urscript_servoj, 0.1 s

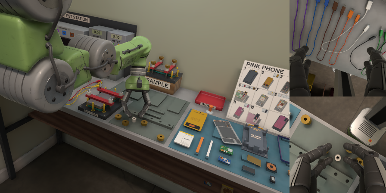R joints -10 1 79 9 116 138 6, 480 -176 46, -30 -23 -93, -63 78 1, 25, tips 18 -20 147, 18 20 146, -18 20 147, -18 -20 146. L joints 34 10 75 24 127 138 -147, 496 479 146, 0 0 -100, 50 -87 0, 126, tips 18 74 147, 18 -74 147, -18 -74 147, -18 74 147. Torso joints 741. Base. Camera -122 -545 498, 77 43 -46, 54 -84 11
servoj([-0.1666, 0.0191, 1.3733, 0.1568, 2.0312, 2.4152, 0.1028]) # right
rq_move(205) # right
set_thumb([0.018, -0.020, 0.147]) # right
set_index([0.018, 0.020, 0.146]) # right
set_middle([-0.018, 0.020, 0.147]) # right
set_ring([-0.018, -0.020, 0.146]) # right
servoj([0.5976, 0.1676, 1.3006, 0.4183, 2.2223, 2.4138, -2.5683]) # left
rq_move(0) # left
set_thumb([0.018, 0.074, 0.147]) # left
set_index([0.018, -0.074, 0.147]) # left
set_middle([-0.018, -0.074, 0.147]) # left
set_ring([-0.018, 0.074, 0.147]) # left
set_torso([0.741])
set_base([0.000, 0.000, 0.0000])

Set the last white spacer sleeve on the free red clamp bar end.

servoj([-0.1715, 0.0167, 1.3559, 0.1727, 2.0368, 2.3910, 0.1062]) # right
set_middle([-0.018, 0.020, 0.146]) # right
